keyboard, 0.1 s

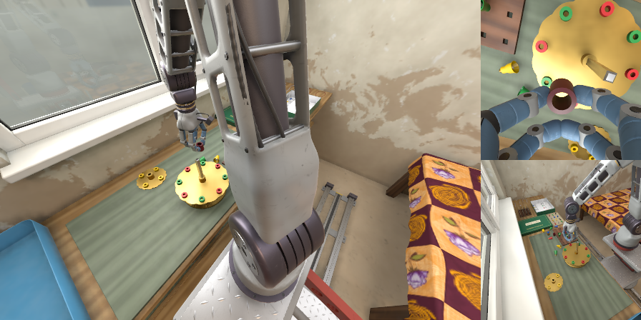R -172 399 483, 0 100 1, -32 1 -95, 18, tips 18 -16 145, 18 18 145, -18 5 140, -18 -4 141. Base. Head -53 45. Camera 623, 0 71 71, 100 0 0

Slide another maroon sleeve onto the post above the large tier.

> a3 r11 s14 x15
